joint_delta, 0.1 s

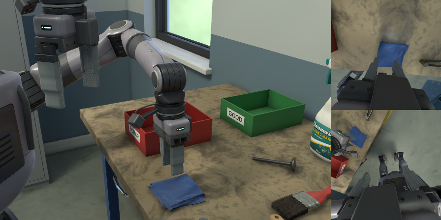R joints 151 -8 -112 61 -24 99 -118, 337 57 305, 0 0 -100, 0 -100 0, 94. L joints 123 47 -119 103 111 -78 92, 448 243 68, 5 -5 -100, 68 -73 7, 41. Torso joints 318. Camera 644 -379 485, -30 87 -39, 95 32 0

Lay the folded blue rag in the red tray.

R500499500499500501500500 L494515495514488508496500
